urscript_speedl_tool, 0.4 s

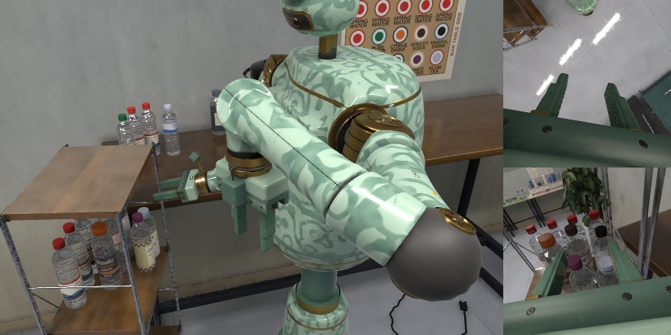R -297 656 1091, -98 19 3, 3 -1 100, 55. L -9 410 541, 1 100 0, 68 -1 -73, 50. Base. Camera 1839, -1 47 88, 100 3 0

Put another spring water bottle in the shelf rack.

speedl(in_tool([0.023, 0.233, -0.055, 0.03, -0.12, 0.00]), a=5) # right
rq_move(126) # right
speedl(in_tool([0.000, 0.000, 0.000, 0.00, 0.00, 0.00]), a=5) # left
rq_move(139) # left
set_base([0.000, 0.000, 0.000])
